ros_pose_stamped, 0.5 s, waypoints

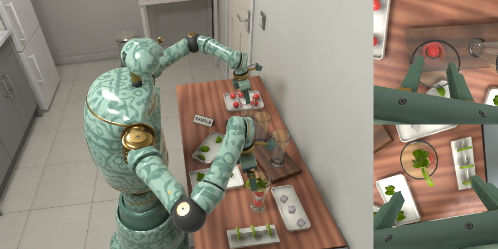R 441 -316 238, 18 1 -98, 0 -100 -1, 110. L 550 178 191, 22 -1 -98, -1 -100 0, 38. Base. Camera 228 -1043 1083, 2 77 -64, 99 -9 -8
right_pose: {position: {x: 0.4414, y: -0.3163, z: 0.2381}, orientation: {x: -0.996, y: 0.001, z: -0.093, w: 0.004}}
right_gripper: {position: 0.1100}
left_pose: {position: {x: 0.5504, y: 0.1782, z: 0.1910}, orientation: {x: 0.994, y: -0.006, z: 0.109, w: 0.002}}
left_gripper: {position: 0.0380}
base: {forward: 0.0000, left: 0.0000, turn_left: 0.000}

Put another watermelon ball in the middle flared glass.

right_pose: {position: {x: 0.4411, y: -0.3165, z: 0.2381}, orientation: {x: -0.996, y: 0.001, z: -0.093, w: 0.004}}
left_pose: {position: {x: 0.5412, y: 0.2397, z: 0.2229}, orientation: {x: 0.994, y: -0.002, z: 0.106, w: -0.001}}
